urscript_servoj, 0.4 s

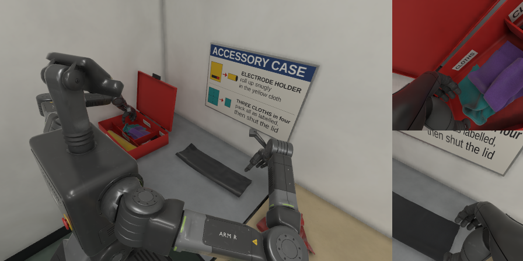R joints 71 57 -56 92 85 -69 33, 543 -260 984, -17 39 -91, 98 11 -14, 59, tips 15 10 124, 21 84 126, 4 84 125, -13 84 122, -28 87 110. L joints 61 86 -65 95 64 -58 16, 439 567 893, -16 26 -95, -99 -9 14, 48, tips 15 -15 124, 21 -78 125, 4 -78 125, -13 -79 122, -28 -82 110. Torso joints 276. Base. Camera -92 -469 1559, 64 54 -55, 67 -74 5
servoj([1.2459, 0.9954, -0.9830, 1.5979, 1.4749, -1.2106, 0.5687]) # right
rq_move(99) # right
set_thumb([0.015, 0.010, 0.124]) # right
set_index([0.021, 0.084, 0.126]) # right
set_middle([0.004, 0.084, 0.125]) # right
set_ring([-0.013, 0.084, 0.122]) # right
set_little([-0.028, 0.087, 0.110]) # right
servoj([1.0624, 1.4950, -1.1431, 1.6591, 1.1147, -1.0203, 0.2833]) # left
rq_move(127) # left
set_thumb([0.015, -0.015, 0.124]) # left
set_index([0.021, -0.078, 0.125]) # left
set_middle([0.004, -0.078, 0.125]) # left
set_ring([-0.013, -0.079, 0.122]) # left
set_little([-0.028, -0.082, 0.110]) # left
set_torso([0.276])
set_base([0.000, 0.000, 0.0000])

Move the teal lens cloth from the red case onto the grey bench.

rq_move(98) # right
set_little([-0.028, 0.086, 0.110]) # right
servoj([1.0441, 1.4940, -1.1538, 1.6488, 1.1078, -0.9901, 0.2882]) # left
set_index([0.021, -0.079, 0.125]) # left
set_base([0.000, 0.000, 0.0001])
